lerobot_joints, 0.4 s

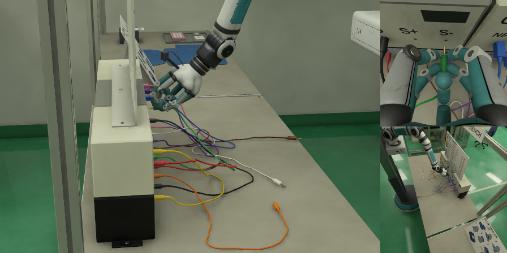R joints 44 65 91 106 32 -2, 622 -364 176, 70 4 -72, -55 -62 -56, 23, tips 0 -24 147, 23 -8 147, 9 8 144, 13 -17 93, -10 -5 143. Torso joints 970. Base. Camera 728 1259 716, -11 -93 -35, -99 12 0
{"j1.pos": 44.0, "j2.pos": 65.0, "j3.pos": 91.1, "j4.pos": 106.1, "j5.pos": 32.0, "j6.pos": -2.2, "grip.pos": 14, "thumb_x.pos": 0.0, "thumb_y.pos": -24.3, "thumb_z.pos": 146.8, "index_x.pos": 23.3, "index_y.pos": -7.5, "index_z.pos": 147.2, "middle_x.pos": 8.9, "middle_y.pos": 8.3, "middle_z.pos": 143.6, "ring_x.pos": 12.8, "ring_y.pos": -17.2, "ring_z.pos": 93.4, "little_x.pos": -9.8, "little_y.pos": -4.7, "little_z.pos": 143.3, "t1.pos": 970.3, "forward.pos": 0.0, "left.pos": 0.0, "turn_left.pos": 0.0}

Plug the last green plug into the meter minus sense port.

{"j1.pos": 43.6, "j2.pos": 66.4, "j3.pos": 89.5, "j4.pos": 108.8, "j5.pos": 33.3, "j6.pos": -3.7, "grip.pos": 5, "thumb_x.pos": 0.0, "thumb_y.pos": -24.5, "thumb_z.pos": 146.9, "index_x.pos": 23.4, "index_y.pos": -7.5, "index_z.pos": 147.1, "middle_x.pos": 0.7, "middle_y.pos": 1.1, "middle_z.pos": 137.6, "ring_x.pos": 12.5, "ring_y.pos": -17.3, "ring_z.pos": 93.7, "little_x.pos": -0.8, "little_y.pos": 0.9, "little_z.pos": 137.2, "t1.pos": 970.3, "forward.pos": 0.0, "left.pos": 0.0, "turn_left.pos": 0.0}
